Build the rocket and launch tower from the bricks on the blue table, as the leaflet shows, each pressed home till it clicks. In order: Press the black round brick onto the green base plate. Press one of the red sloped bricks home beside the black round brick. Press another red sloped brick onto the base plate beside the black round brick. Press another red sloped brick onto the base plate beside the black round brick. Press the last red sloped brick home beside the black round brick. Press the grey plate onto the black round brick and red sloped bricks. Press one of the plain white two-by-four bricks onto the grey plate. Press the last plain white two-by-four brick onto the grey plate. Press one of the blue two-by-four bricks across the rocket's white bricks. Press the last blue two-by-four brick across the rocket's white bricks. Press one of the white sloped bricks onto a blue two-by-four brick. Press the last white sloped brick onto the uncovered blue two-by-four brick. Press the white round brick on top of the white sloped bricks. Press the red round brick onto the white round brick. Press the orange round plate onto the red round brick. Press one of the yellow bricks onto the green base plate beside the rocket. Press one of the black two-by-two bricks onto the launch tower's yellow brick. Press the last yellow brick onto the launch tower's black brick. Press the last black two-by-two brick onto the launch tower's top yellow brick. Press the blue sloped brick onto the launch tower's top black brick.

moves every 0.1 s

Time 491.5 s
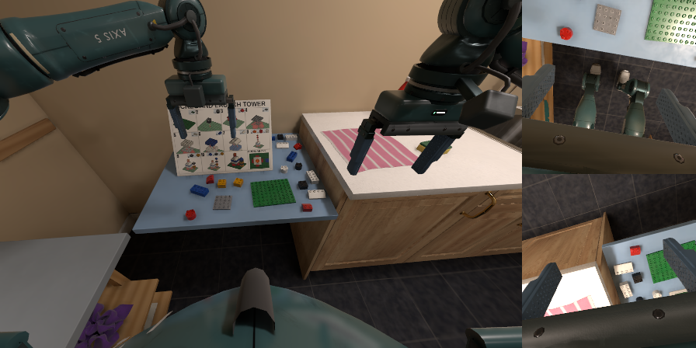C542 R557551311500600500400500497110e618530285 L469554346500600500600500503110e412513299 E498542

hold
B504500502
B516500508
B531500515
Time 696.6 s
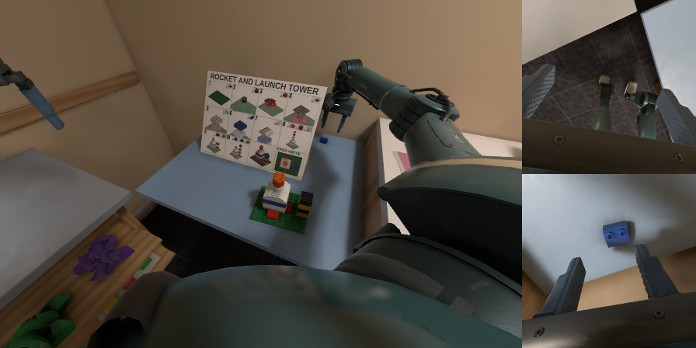C546 R574597410503600505416500554054e581545334 L390545319499600500586501550110e389511246 E470546

R494520505
R498511502
hold
hold
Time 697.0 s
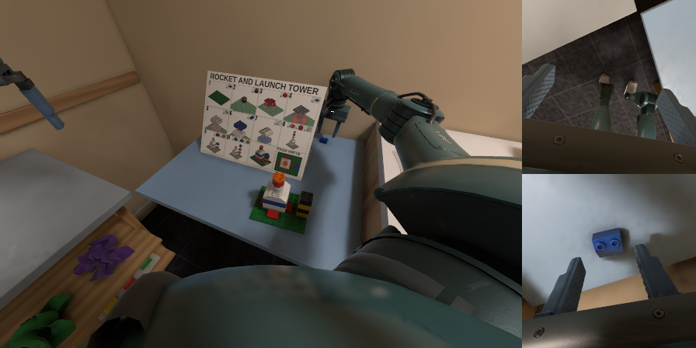C546 R571604412504600505415500553054e579547335 L390545319499600500586500550110e389511246 E470546

hold
R499510499
R499520499500499501490
R499520500
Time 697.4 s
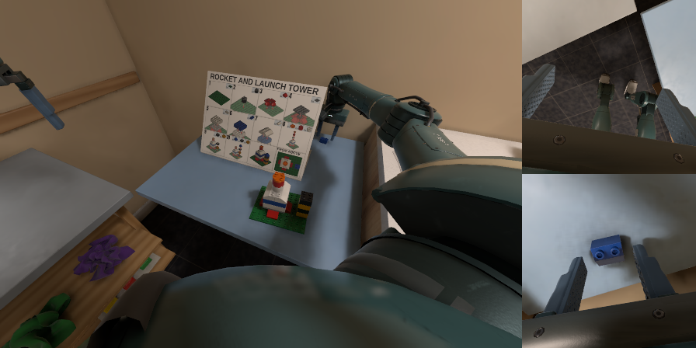C546 R571609412503600505415500552046e578549335 L390545319499600500587500550110e389511246 E470546

R500513500
R500506500
hold
hold
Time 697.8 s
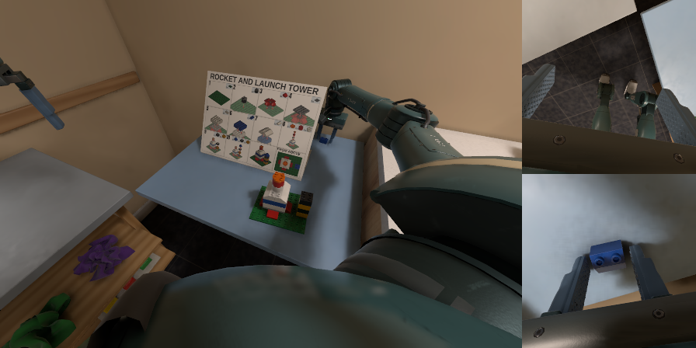C546 R571611412503600506415500552044e578550335 L390545319499600500587500550110e389511246 E470546

R500500500500500500476
hold
hold
hold
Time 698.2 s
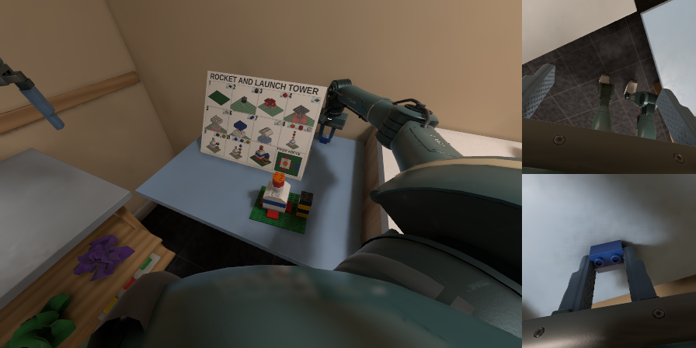C546 R571611412503600506415500552030e578550335 L390545319499600500587500550110e389511246 E470546

hold
hold
R502495496500501500500
R504490491500503500500
R509488480499506500500
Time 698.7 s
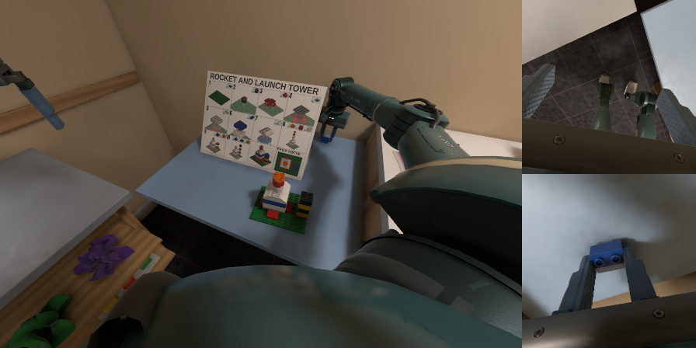C546 R572609410504600506416500554030e581549333 L390545319499600500586500550110e389511246 E470546

R512489470499508500500
R514490463499511501500
R514489458499512501500
R513489457499513501500
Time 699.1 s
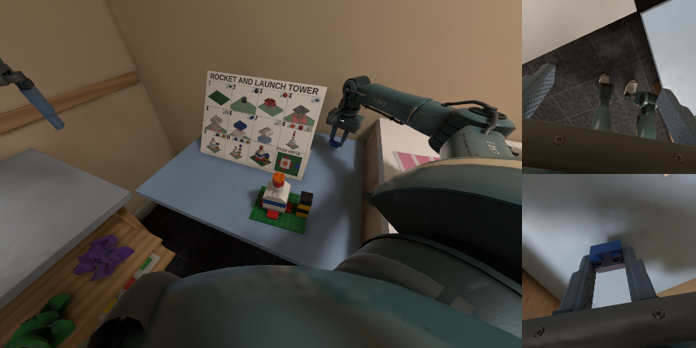C546 R577605396504600505424500565030e598546323 L390545319499600500586500550110e389511246 E470546

R511488457499513501500
R509488457499514501500
R507488457499514500500
R504488457499514500500
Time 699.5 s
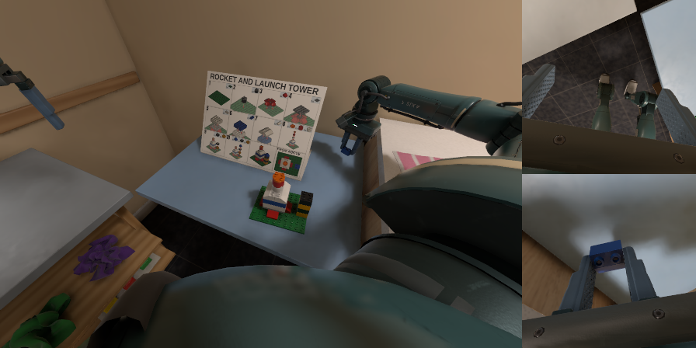C546 R581600379505600504438500579030e611540309 L390545319499600500586500550110e389511246 E470546

R501488457499515501500
R498488457499516501500e517489471
R494488458499516500500
R489488459499516500500
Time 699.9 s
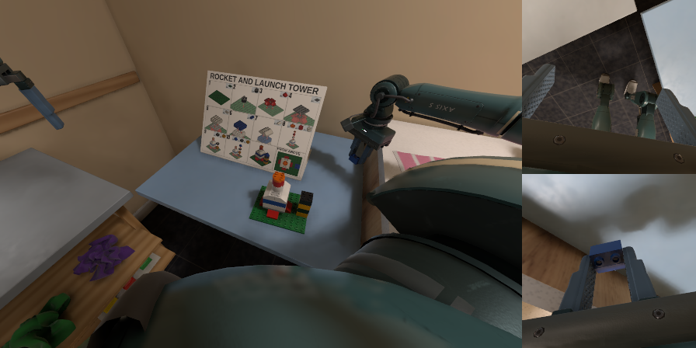C546 R580594359506600503459500591030e618534297 L390545319499600500586500550110e389511246 E470546

R485489460499516500500
R480489462499516500500
R476490465499516500500
R472491467500516500500
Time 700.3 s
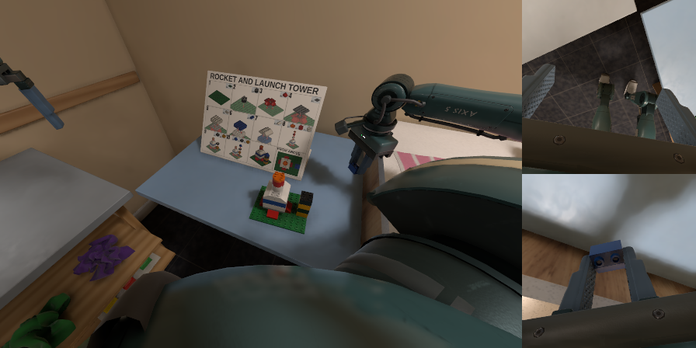C546 R572589344507600501481500598030e621531291 L390545319499600500586500550110e389511246 E470546

R469491470500516500500
R466492472499515500500
R464493474499514500500
R462495476500514500500
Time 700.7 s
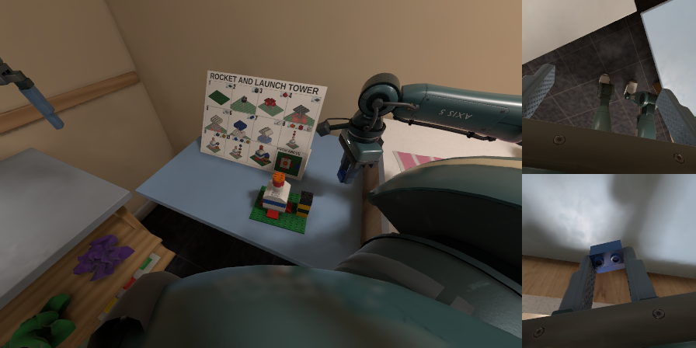C546 R557586332507600500503499600030e619533295 L390545319499600500586501550110e389511246 E470546

R462495477500514500500
R461496479500514500500
R460498481500513500500
R462501483499512500500
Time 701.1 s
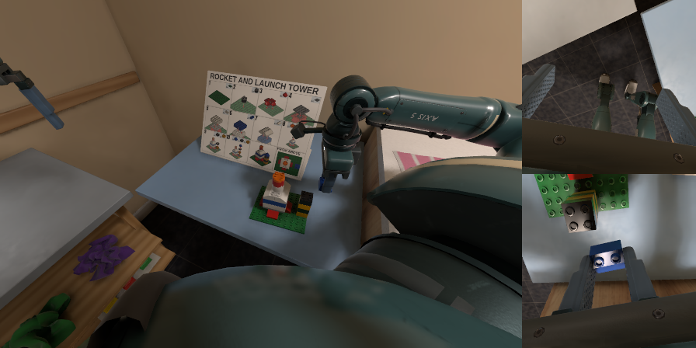C546 R541585324507600500521499598030e611538309 L390545319499600500586501550110e389511246 E470546

R466502486499510500500e473511535
R475505490500507500500
R484507494500504500500
R493506497
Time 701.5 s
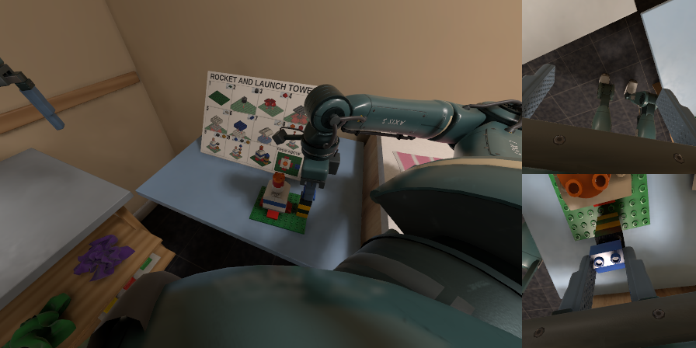C546 R532588320508600498530499595030e602542320 L390545319499600500586501550110e389511246 E470546

R498502500500501500500
hold
hold
R500501502
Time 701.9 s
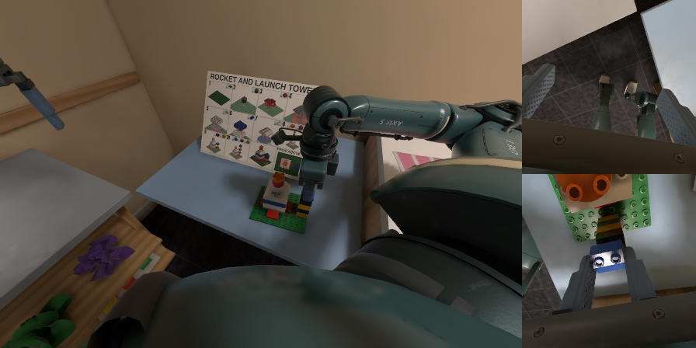C546 R531588320508600499531499595030e601543320 L390545319499600500586500550110e389511246 E470546

R501502504
R501504503
R500505501
R500506500
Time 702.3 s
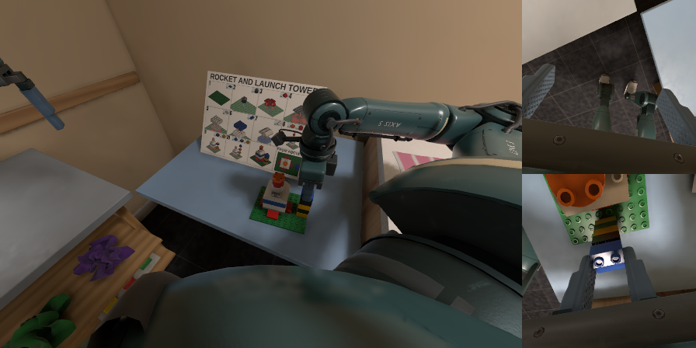C546 R532589322508600499531499595030e602543320 L390545319499600500586500550110e389511246 E470546

R500506500
R500506500
R500509499
R500511499
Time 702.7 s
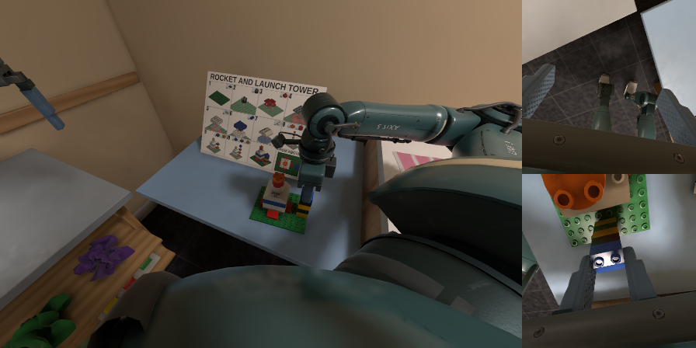C546 R532591322508600499531499595030e602543320 L390545319499600500587500550110e389511247 E470546

R500511499
R500507499
R500502500
R500501500
